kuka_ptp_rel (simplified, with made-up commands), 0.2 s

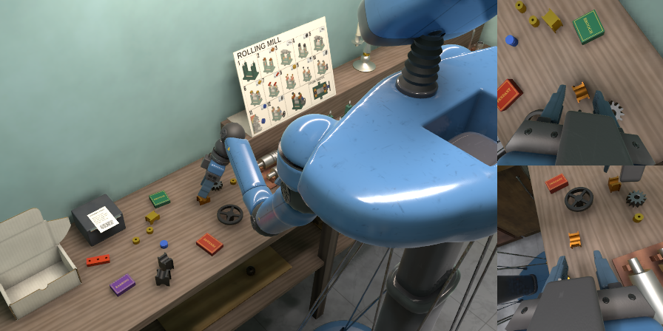R joints -1 -3 116 43 -100 -67, 429 -62 70, 11 67 -73, 99 -17 0, 50. L joints -20 27 79 -28 -104 57, 597 137 57, 15 42 -89, 72 -67 -19, 52. Torso joints 696. Base. Camera -410 781 1224, 57 -47 -67, -63 -78 1

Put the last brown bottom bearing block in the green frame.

L: PTP_REL {A1 -1.43, A2 0.68, A3 -1.89, A4 -3.66, A5 -0.56, A6 7.95}
